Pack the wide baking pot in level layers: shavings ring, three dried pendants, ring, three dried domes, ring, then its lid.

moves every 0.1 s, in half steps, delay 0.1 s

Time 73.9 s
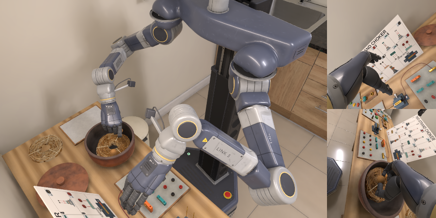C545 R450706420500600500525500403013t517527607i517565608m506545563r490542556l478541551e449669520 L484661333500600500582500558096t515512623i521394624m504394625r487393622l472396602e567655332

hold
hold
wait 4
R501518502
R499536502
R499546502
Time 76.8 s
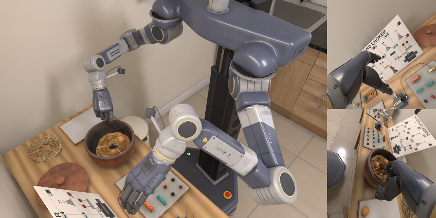C545 R436705445500600500530500404021t516521607i517572608m506543574r490541565l478540558e461665537 L484660333500600500582500558096t515512623i521394624m504394625r487393622l472396602e567655332

R457544567l500500501e526504517
R466558548
R477556528
R485542513l501499501
R493522506502498501500
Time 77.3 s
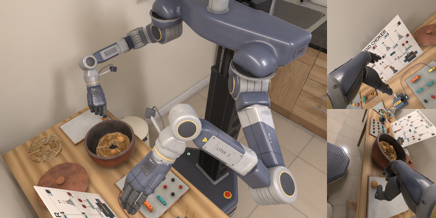C545 R426718458500600499531499405021t516521607i517572608m506543574r490541566l478540559e466668539 L483661333500600500582500558096t515512623i521394624m504394625r487393622l472396602e567655332

R499508502
hold
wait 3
R502498499
hold
R504498499
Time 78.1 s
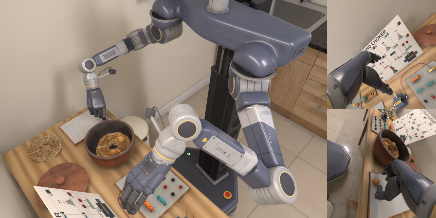C545 R425720459500600500532500405021t516521607i517572608m506543574r490541566l479539560e466668538 L483661333500600500582500558096t515512623i521394624m504394625r487393622l472396602e567655332

hold
R502500499
hold
R501502502t500499500i500502500
R502516501
R504534499
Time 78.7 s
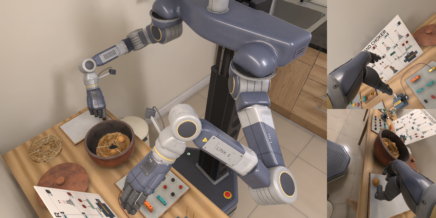C545 R425721459500600500532500405022t517521607i517573608m506543574r490541566l479539560e466669538 L483661333500600500582500558096t515512623i521394624m504394625r487393622l472396602e567655332

R502540499
R501536502
R501522502
hold
hold
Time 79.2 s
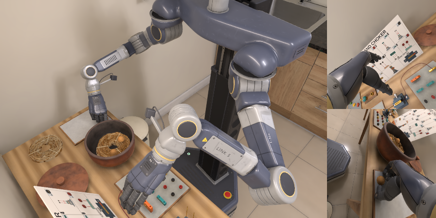C545 R426729458500600500532500405023t517520606i517574607m506543574r490541566l479539560e468672536 L484660333500600500582500558096t515512623i521394624m504394625r487393622l472396602e567655332

Rt500505500i500496501
hold
Ri500496501
Ri501496501
Rt501502500i501496501
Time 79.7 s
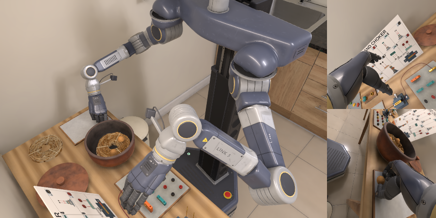C545 R426729458500600500532500405016t516525606i517570607m506543574r490541566l479539560e468672536 L484661333500600500582500558096t515512623i521394624m504394625r487393622l472396602e567655332

Rt500499500i500496501
Rt500496500i500496501
Ri500496501
Ri500496500
Ri500496500
